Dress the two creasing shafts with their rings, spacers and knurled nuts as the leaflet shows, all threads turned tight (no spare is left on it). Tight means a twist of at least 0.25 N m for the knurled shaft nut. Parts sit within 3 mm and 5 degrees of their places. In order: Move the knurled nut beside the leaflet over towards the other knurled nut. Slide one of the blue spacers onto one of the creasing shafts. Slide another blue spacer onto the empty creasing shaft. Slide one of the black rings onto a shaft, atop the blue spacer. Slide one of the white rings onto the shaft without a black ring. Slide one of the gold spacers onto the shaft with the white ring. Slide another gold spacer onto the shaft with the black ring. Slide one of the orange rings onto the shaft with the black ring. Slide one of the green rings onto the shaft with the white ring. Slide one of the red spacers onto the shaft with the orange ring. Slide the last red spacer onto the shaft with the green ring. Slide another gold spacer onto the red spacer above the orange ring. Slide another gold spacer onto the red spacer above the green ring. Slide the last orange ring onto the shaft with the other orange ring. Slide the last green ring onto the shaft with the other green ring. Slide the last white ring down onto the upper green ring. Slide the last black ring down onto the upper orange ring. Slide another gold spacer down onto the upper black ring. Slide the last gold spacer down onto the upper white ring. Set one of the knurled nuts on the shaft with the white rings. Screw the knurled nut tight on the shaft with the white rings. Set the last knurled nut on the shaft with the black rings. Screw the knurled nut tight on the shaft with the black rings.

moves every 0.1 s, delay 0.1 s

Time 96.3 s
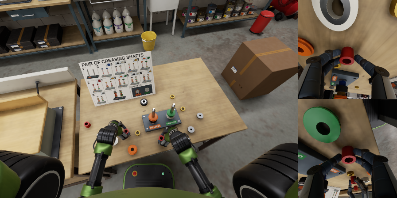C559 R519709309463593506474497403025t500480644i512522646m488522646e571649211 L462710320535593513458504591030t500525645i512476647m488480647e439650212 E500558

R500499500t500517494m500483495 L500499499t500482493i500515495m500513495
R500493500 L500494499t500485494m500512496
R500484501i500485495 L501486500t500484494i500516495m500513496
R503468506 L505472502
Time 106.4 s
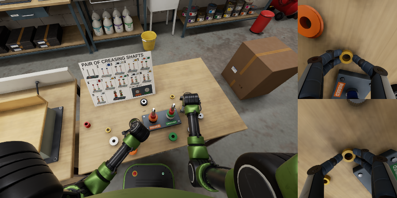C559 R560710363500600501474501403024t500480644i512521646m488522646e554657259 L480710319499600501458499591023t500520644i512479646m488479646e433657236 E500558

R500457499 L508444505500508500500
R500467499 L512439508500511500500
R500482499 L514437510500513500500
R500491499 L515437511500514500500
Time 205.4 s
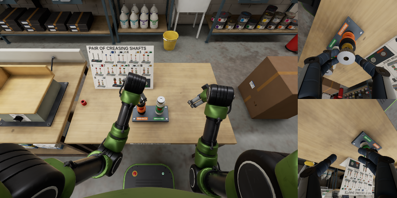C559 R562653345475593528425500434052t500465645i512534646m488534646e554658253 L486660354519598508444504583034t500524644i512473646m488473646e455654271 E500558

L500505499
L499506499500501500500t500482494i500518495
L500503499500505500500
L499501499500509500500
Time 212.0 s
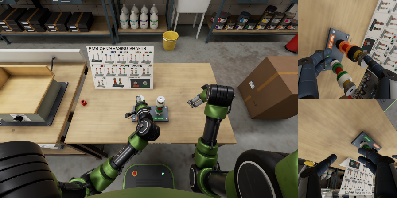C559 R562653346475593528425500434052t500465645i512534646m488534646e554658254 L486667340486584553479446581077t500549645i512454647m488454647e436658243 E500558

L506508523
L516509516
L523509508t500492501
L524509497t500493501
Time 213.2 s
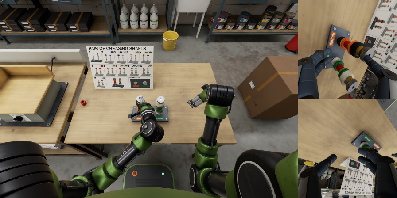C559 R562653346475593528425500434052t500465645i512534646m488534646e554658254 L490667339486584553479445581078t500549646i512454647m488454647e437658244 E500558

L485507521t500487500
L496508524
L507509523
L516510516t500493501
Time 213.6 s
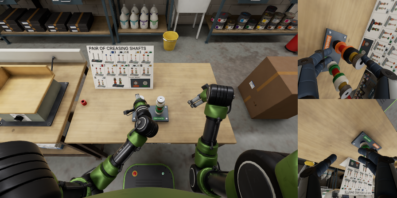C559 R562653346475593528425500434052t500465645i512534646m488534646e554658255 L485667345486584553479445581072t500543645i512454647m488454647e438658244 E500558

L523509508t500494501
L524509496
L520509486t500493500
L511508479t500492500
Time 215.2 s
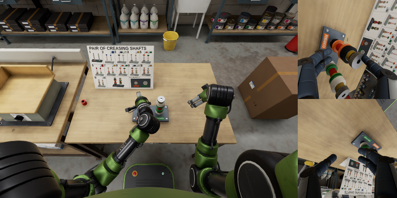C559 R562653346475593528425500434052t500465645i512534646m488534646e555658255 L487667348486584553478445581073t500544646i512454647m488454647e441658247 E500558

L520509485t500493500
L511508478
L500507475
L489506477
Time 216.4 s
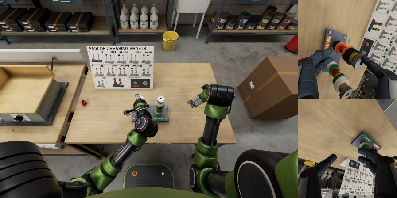C559 R562653346475593528425500434052t500465645i512534646m488534646e554658255 L485667345486584553478445581072t500543645i512454647m488454647e438658244 E500558

L523509507t500494502
L522508496
L516508485t500493501
L509508484
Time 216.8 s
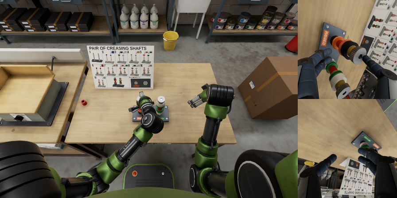C559 R562653346475593528425500434052t500465645i512534646m488534646e555658254 L491668347485584553478445581076t500547646i512454647m488454647e443658249 E500558

L504507488
hold
Lt500486500
Lt500485500
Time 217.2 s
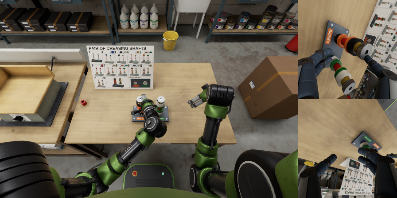C559 R562653346475593528425500434052t500465645i512534646m488534646e555658254 L494668343486584553478445581080t500551646i512454647m488454647e442658248 E500558

Lt500484500
hold
Lt500484499
Lt500483499
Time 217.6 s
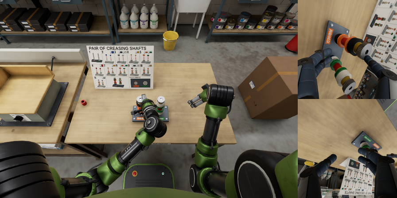C559 R562653346475593528425500434052t500465645i512534646m488534646e555658254 L494668343486584553478446581079t500550646i512454647m488454647e442658248 E500558

L498507493t500483499
L495507486
L489508482t500484500
L482508483
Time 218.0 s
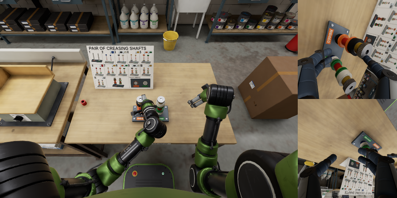C559 R562653346475593528425500434052t500465645i512534646m488534646e554658254 L493668342486584553478445581077t500548645i512454647m488454647e441658247 E500558

L477508491t500484500
L475508502
L479508512t500484500
L485508520
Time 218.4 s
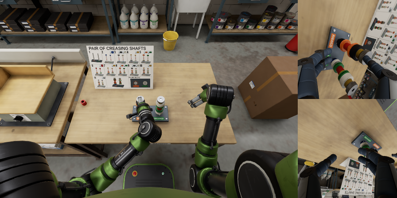C559 R562653346475593528425500434052t500465645i512534646m488534646e554658254 L488668339486584553479445581076t500547645i512454647m488454647e436658243 E500558

L496509523
L506510523
L515511517t500492501
L522511510t500493501
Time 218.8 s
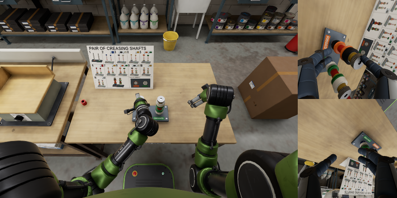C559 R562653346475593528425500434052t500465645i512534646m488534646e554658255 L486668346486583554478445580070t500541645i512454647m488454647e439658245 E500558

L523511499t500494501
L521510489t500493501
L514509481t500493501
L505508476
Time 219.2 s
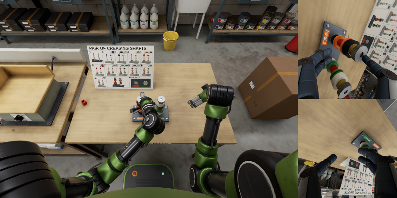C559 R562653346475593528425500434052t500465645i512534646m488534646e555658254 L493668347485583553477445580075t500547646i512454647m488454647e443658249 E500558

L494507477
L484507480t500485500
L477506488t500484500
L473506497t500483500
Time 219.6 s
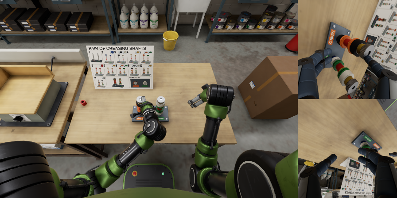C559 R562654346475593528425500434052t500465645i512534646m488534646e554658254 L492669339486584553478445581080t500551646i512454647m488454647e439658245 E500558

L475507508
L480508517t500485500
L490509522
L500510524t500490500
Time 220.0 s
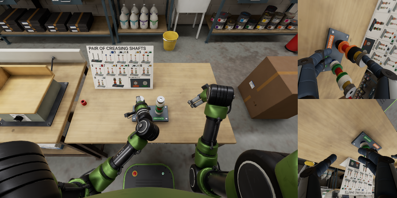C559 R562653346475593528425500434052t500465645i512534646m488534646e554658255 L486668342486583553479445581073t500544645i512454647m488454647e436658243 E500558

L510511521t500494501
L519513518t500500502
L524515510t500505503
L521512498t500495501i500501500m500502500
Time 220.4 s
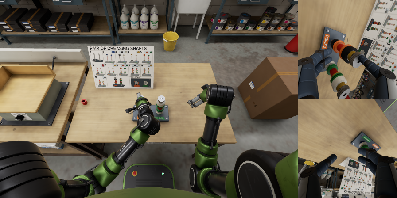C558 R562653347475593528425500434052t500465645i512534646m488534646e555658256 L488667348485583554478444580067t500539645i512454647m488454647e442658248 E500558

L515506491t500498500i500510500m500510500
L509497492t500493500i500502500m500503500
L502490497493499497500t500489500i500502500m500502500
L498485502491496494500
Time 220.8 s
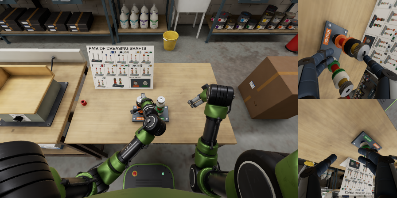C559 R562653346475593528425500434052t500465645i512534646m488534646e555658254 L493668345485584552477446581072t500549645i512459647m488460647e443658248 E500558

L494485507488492491500t500491499i500502500m500502500
L492488509486489489500t500492499i500504500m500504500
L490490511485488489500t500493499i500506499m500506499
L490492511485487488500t500499501i500504500m500504500
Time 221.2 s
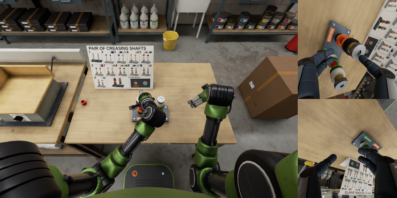C559 R562653346475593528425500434052t500465645i512534646m488534646e554658254 L492664347490591541467458585058t500536645i512460647m488460647e448658254 E500558

L490493511485487488500t500501501i500505500m500504500
L491493510485487488500t500494499i500506499m500506500
L491493510485488489500t500501500i500502500m500502500
L491494509486488489500t500502500
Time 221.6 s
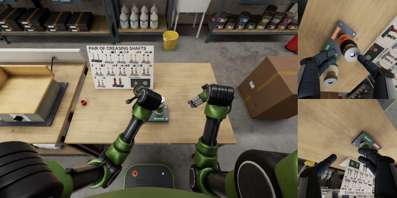C559 R562653346475593528425500434052t500465645i512534646m488534646e554658254 L489662350498597523449479584049t500533645i512466646m488466646e455656263 E500558

L492498508489490491500
L494503506492492493500
L496509503
L498513500
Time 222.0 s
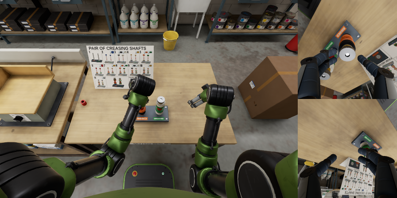C559 R562653345475593528425500434052t500465645i512534646m488534646e554658253 L486661353508599509438497578051t500534645i512466647m488467646e457654272 E500558

L499512499
L499507499500500500500
hold
L499500499
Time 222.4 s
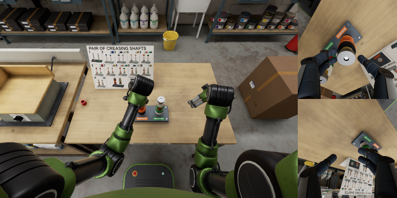C559 R562653345475593528425500434052t500465645i512534646m488534646e554658253 L486665353509599508437500578051t500534645i512466647m488467646e456654271 E500558

hold
Lt500499500i500502500m500501500
Lt500490500i500510500m500510500
L500499499500501499500t500496500i500503500m500503500
Lt500499500i500501500
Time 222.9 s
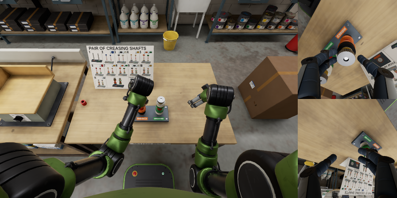C559 R562653345475593528425500434052t500465645i512534646m488534646e554658253 L486665353509599508437500577046t500532645i512469647m488469646e456654271 E500558

Lt500495500i500500499m500499500
L499500499500505500500t500495500i500501500
L500500499500511500500t500495500i500501500
L500500499500517500500t500495498i500505499m500505499
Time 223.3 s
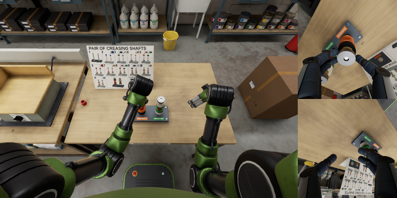C559 R562653345475593528425500434052t500465645i512534646m488534646e554658253 L486665353510599507438500579039t500527645i512471646m488470646e456654271 E500558

L500499499500520500500t500485495i500512497m500513497
L500499499500521500500t500476490i500519495m500519495
L500499499501521500500t500475489i500519494m500519494
L500499499501521499500t500474489i500520494m500520494
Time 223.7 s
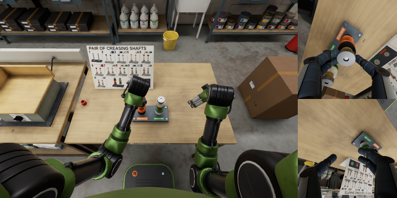C559 R562653345475593528425500434052t500465645i512534646m488534646e555658253 L486665353511599505456501590035t500525645i512473646m488473646e455655269 E500558

L500499499501521499500t500475490
L500499499500522500500
L500499499500522500500
L500499499501522500500
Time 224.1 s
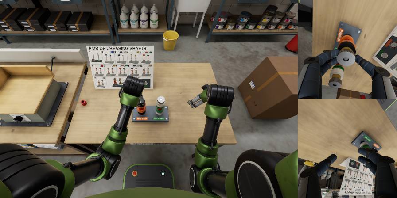C559 R562653345475593528425500434052t500465645i512534646m488534646e555658253 L486665353512599502479501598034t500524644i512473646m488473646e453655268 E500558

L500499499501521500500
L500498499501518500500
L500498498500514500500
L500499498500510499500
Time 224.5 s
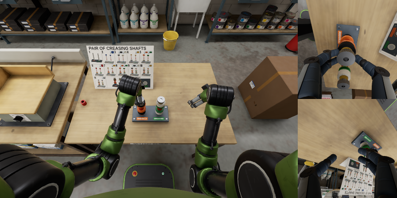C559 R562653345475593528425500434052t500465645i512534646m488534646e554658253 L487665354512599499503500600034t500524644i512473646m488473646e452655268 E500558

L499499498501509499500
L499498498501508500500
L500498498501508500500
L500499499500507500500
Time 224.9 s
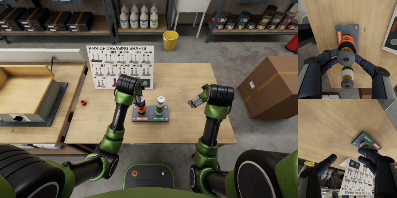C559 R562653345475593528425500434052t500465645i512534646m488534646e554658253 L486665353512599498513500599034t500524644i512473646m488473646e451655268 E500558

hold
hold
L499498498
hold
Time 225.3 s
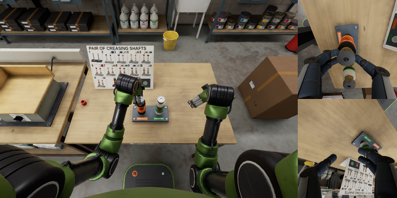C559 R562653345475593528425500434052t500465645i512534646m488534646e554658253 L487665354512599497518501598034t500524644i512473646m488473646e451655269 E500558

Lt500478492i500518495m500518495
Lt500490497i500508498m500508498
Lt500501500i500499500m500499500
Lt500501500i500498500m500498500
Lt500502500i500497500m500497500
Lt500503500i500496500m500497500
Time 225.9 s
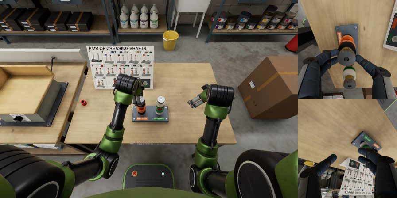C559 R562653345475593528425500434052t500465645i512534646m488534646e555658253 L487665353512599497519500598039t500527645i512471646m488471646e451655269 E500558

Lt500507500i500495500m500494500
L500500499t500508500m500496500
Lt500505500
hold
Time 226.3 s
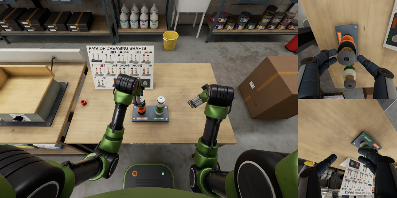C559 R562653345475593528425500434052t500465645i512534646m488534646e554658253 L487665354512599497519500598051t500534645i512467646m488466646e451655269 E500558

hold
Lt500501501
hold
L499494499
L499487499
L500480499
L500478499
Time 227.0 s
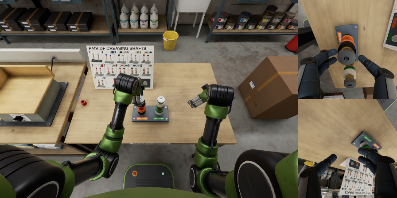C559 R562653345475593528425500434052t500465645i512534646m488534646e555658253 L486664354512599497519500598053t500536646i512466646m488466646e451655270 E500558

L500483499
hold
hold
hold
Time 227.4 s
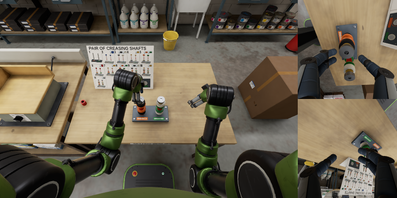C559 R562653345475593528425500434052t500465645i512534646m488534646e554658253 L487658354512599498519500598053t500536646i512466646m488466646e453654273 E500558

L494499498500498499500
L487498497500495498500
L473497495501491496500
L462496493501487495500
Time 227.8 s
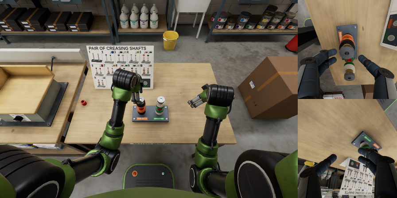C559 R562653345475593528425500434052t500465645i512534646m488534646e554658253 L485657353513599498517500599053t500536646i512466646m488466646e452654272 E500558

L452495491501483493500
L447495490501481493500
L445495489501480492500
L445495490501481492500
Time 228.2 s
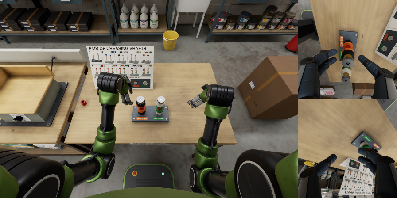C559 R562653345475593528425500434052t500465645i512534646m488534646e555658253 L471656351521598502499498600053t500536646i512466646m488466646e447656267 E500558

L445496490501481492500
L446496490501481493500
L448495490501481493500
L452496490501482494500
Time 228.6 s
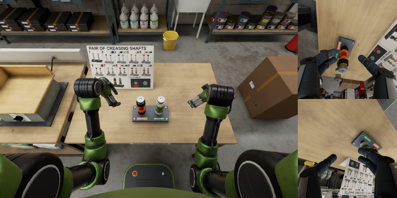C559 R562653345475593528425500434052t500465645i512534646m488534646e555658253 L452655348529595509476498597053t500536646i512466646m488466646e443657260 E500558

L462496492501486495500
L474498494500490497500
L486498497
hold
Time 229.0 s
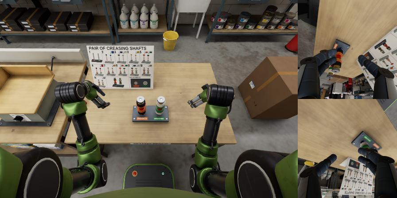C559 R562653346475593528425500434052t500465645i512534646m488534646e555658254 L438653346534593515459500591053t500536646i512466646m488466646e442658258 E500558

hold
hold
hold
hold
